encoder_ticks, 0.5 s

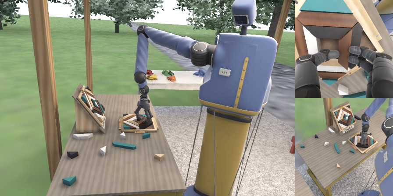R joints 53 113 -108 135 -41 -22 17, 157 -605 894, -2 0 -100, 13 99 0, 25, tips 0 -24 159, 15 23 161, -15 23 161. Torso joints 860. Base. Camera 1479 120 1659, -83 -44 -35, -49 87 6
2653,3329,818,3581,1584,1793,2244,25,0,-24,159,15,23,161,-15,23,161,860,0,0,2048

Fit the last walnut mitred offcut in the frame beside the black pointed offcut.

2648,3311,798,3569,1609,1782,2237,10,0,-15,154,15,15,157,-15,15,157,860,0,0,2048
